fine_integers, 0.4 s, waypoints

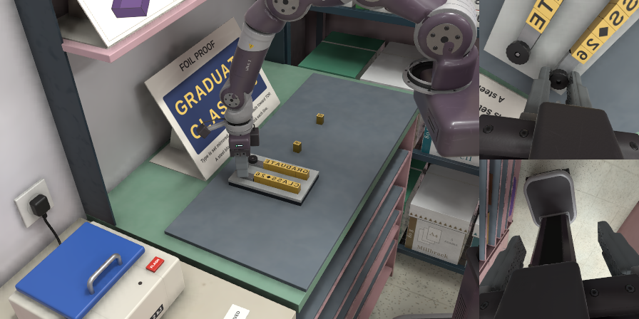R 237 -98 1153, 0 0 -100, 0 -100 0, 94. L 182 594 918, 0 0 -100, -100 1 0, 25. Base. Camera -892 524 1783, 79 6 -61, 2 -100 -7
23689,-9777,115262,31398,0,-30,9400,18230,59445,91779,-22141,22274,-12,2459,0,0,0

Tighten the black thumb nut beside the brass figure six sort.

23733,-9817,115254,31407,2,-18,9400,18216,59438,91802,-21480,22928,-20,3882,-1,-8,11
